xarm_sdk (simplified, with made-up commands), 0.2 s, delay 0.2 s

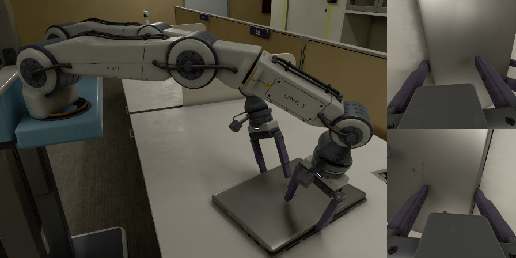R 772 -445 781, -8 25 -97, 28 -93 -26, 80. L 786 -292 783, 13 -43 -90, 26 -86 44, 80. Camera 409 -894 1246, 23 87 -43, 96 -27 -4
right.set_servo_cartesian([772.5, -444.6, 780.7, -165.0, 0.2, 16.6])
right.set_gripper_position(850)
left.set_servo_cartesian([785.6, -292.1, 783.4, 153.6, -0.1, 16.9])
left.set_gripper_position(850)

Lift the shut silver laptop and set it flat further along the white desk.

right.set_servo_cartesian([778.4, -458.2, 791.3, -164.1, 0.0, 17.1])
left.set_servo_cartesian([780.9, -278.0, 793.6, 152.1, 0.1, 17.2])
